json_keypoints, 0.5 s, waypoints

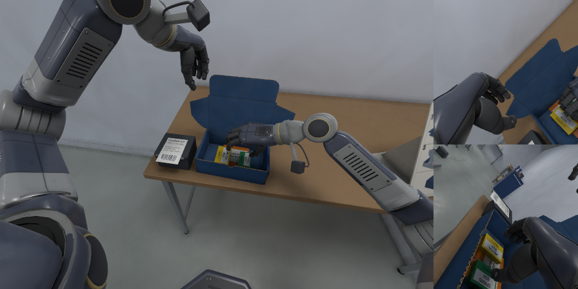R 494 29 899, 24 32 -92, -6 95 32, 65, tips 15 7 125, 21 87 125, 4 87 126, -13 87 121, -28 89 109. L 515 167 1114, 16 -5 -99, -96 20 -17, 33, tips 15 -23 125, 21 -71 126, 4 -72 126, -13 -73 122, -28 -73 109. Base. Head 13 45. Camera 112 19 1308, 68 16 -71, 23 -97 0
{"right": {"points": [464.6, -9.9, 1008.4, 496.2, -11.4, 885.1, 491.1, 69.0, 912.0], "thumb": [14.9, 7.0, 124.6], "index": [20.7, 87.0, 125.3], "middle": [3.8, 86.7, 125.6], "ring": [-12.6, 87.2, 121.5], "little": [-27.6, 88.9, 109.1]}, "left": {"points": [495.1, 173.3, 1232.7, 489.0, 172.2, 1109.9, 540.5, 161.4, 1119.1], "thumb": [14.9, -23.0, 124.7], "index": [21.2, -70.9, 125.8], "middle": [4.4, -72.1, 125.6], "ring": [-12.6, -73.3, 122.1], "little": [-27.9, -73.5, 109.4]}, "base": [0.0, 0.0, 0.000], "head": [0.234, 0.792]}

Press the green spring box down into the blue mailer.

{"right": {"points": [467.2, -19.8, 1017.0, 484.9, -1.6, 892.3, 480.1, 73.7, 931.6], "thumb": [14.9, 7.4, 124.6], "index": [20.7, 86.9, 125.3], "middle": [3.9, 86.4, 125.6], "ring": [-12.6, 86.9, 121.5], "little": [-27.9, 88.6, 108.8]}, "left": {"points": [580.9, 132.4, 1258.4, 577.4, 122.1, 1137.3, 616.6, 122.2, 1142.6], "thumb": [15.4, -29.8, 123.3], "index": [21.2, -65.7, 124.7], "middle": [4.4, -69.1, 124.9], "ring": [-12.6, -68.0, 121.1], "little": [-27.9, -70.4, 109.4]}, "head": [0.232, 0.792]}
